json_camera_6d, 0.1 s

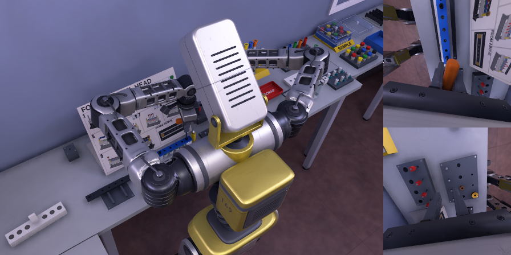R 151 -120 1480, -3 65 76, 56 64 -52, 26. L -22 -3 1345, -3 65 76, -26 -74 62, 15. Base. Camera 1216, 3 -65 -76
{"right": {"position": [0.151, -0.120, 1.480], "rotation": [0.828, -0.411, 0.382, 0.560, 0.641, -0.524], "gripper": 0.026}, "left": {"position": [-0.022, -0.003, 1.345], "rotation": [-0.966, 0.180, -0.189, -0.259, -0.738, 0.623], "gripper": 0.015}, "base": [0.000, 0.000, 0.000]}

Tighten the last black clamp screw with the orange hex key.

{"right": {"position": [0.151, -0.120, 1.480], "rotation": [0.828, -0.411, 0.382, 0.560, 0.641, -0.525], "gripper": 0.026}, "left": {"position": [-0.022, -0.004, 1.347], "rotation": [-0.972, -0.195, 0.130, 0.233, -0.733, 0.639], "gripper": 0.000}, "base": [0.000, 0.000, 0.000]}
